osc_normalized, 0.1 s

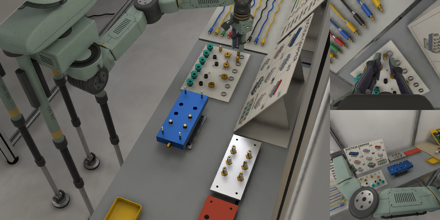R 583 514 903, 0 0 -100, 84 -55 0, 21. Base. Camera 1073 -720 2029, -39 53 -75, 85 52 -8

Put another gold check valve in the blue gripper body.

[0.000, 0.002, -0.046, 0.000, 0.000, 0.000, 0.66, 0.000, 0.000, 0.000]
